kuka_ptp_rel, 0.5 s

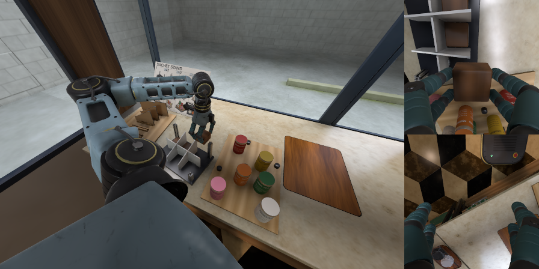R joints 9 121 16 117 -51 96 121, 342 -328 334, 0 0 -100, 0 100 0, 112, tips 19 -66 131, 19 66 131, -19 66 131, -19 -66 131. L joints 67 101 -65 125 -85 89 45, 338 407 153, 1 0 -100, 94 34 1, 49, tips 19 34 131, 19 -32 131, -19 -33 131, -19 33 131. Torso joints 625. Base. Head 55 45. Camera 98 67 568, 40 58 -71, 82 -57 0

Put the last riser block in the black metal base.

L: PTP_REL {A1 -7.76, A2 -2.39, A3 -7.40, A4 -1.18, A5 -9.04, A6 -12.36, A7 2.36}
L: GRIP(35.0)
